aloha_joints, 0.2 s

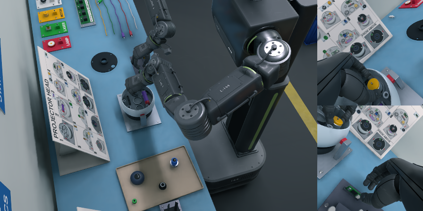R joints 89 49 -134 134 11 -71 114, 403 -168 63, 7 0 -100, 100 1 7, 12, tips 13 27 104, 20 51 105, 6 52 105, -9 34 55, -18 33 50. L joints 77 24 -105 111 32 -67 98, 465 -32 92, -3 -16 -99, -99 17 0, 10, tips 13 -23 104, 13 -53 106, 5 -38 52, -9 -36 47, -18 -35 43. Torso joints 754. Base. Camera 598 774 1202, -15 -53 -83, -96 28 0
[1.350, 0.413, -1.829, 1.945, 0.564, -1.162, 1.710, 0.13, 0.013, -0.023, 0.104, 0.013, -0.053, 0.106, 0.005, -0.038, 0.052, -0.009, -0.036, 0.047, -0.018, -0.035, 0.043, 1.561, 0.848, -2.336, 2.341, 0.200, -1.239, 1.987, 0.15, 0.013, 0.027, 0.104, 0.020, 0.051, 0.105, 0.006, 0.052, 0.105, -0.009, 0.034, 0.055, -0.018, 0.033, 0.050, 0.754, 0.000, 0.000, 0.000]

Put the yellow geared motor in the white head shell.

[1.346, 0.407, -1.835, 1.937, 0.558, -1.168, 1.706, 0.00, 0.014, -0.035, 0.101, 0.015, -0.042, 0.103, 0.005, -0.038, 0.052, -0.009, -0.036, 0.046, -0.018, -0.035, 0.043, 1.561, 0.848, -2.336, 2.341, 0.200, -1.239, 1.987, 0.15, 0.012, 0.026, 0.104, 0.020, 0.051, 0.106, 0.006, 0.052, 0.105, -0.009, 0.034, 0.055, -0.018, 0.033, 0.050, 0.754, 0.000, 0.000, 0.000]
